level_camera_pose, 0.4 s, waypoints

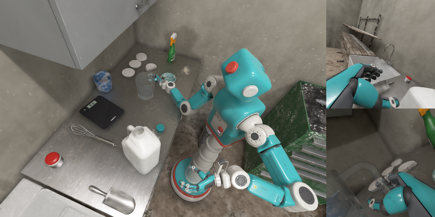R -45 772 853, -100 0 -5, -5 0 100, 22, tips 10 15 82, 14 46 83, 2 47 83, -8 47 81, -18 49 72. L 117 576 173, -81 26 53, 55 0 84, 50, tips 10 -1 82, 14 -61 83, 2 -61 83, -8 -61 80, -18 -61 71. Camera 1748, 5 79 61, 100 -7 0
R489693463400500495495500600022t500500500i500500500m500500500r500500500l500500500 L529644293419526553555500584050t500500500i500500500m500500500r500500500l500500500

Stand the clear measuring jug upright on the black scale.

R489693463400500495495500600007t500506500i500490500m500490500r500490500l500492500 L529644293419527552554500584050l500499499
